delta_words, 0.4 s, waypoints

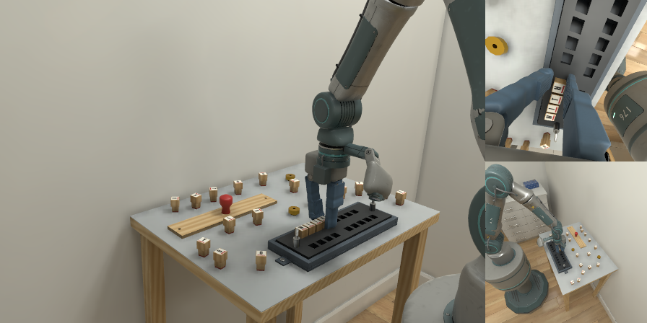R 197 457 900, 2 100 -2, 66 -3 -75, 24. Camera 494, 1 34 94, 100 -2 0

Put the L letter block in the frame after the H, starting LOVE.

R right 1 up 6 near 1 tipaway 0
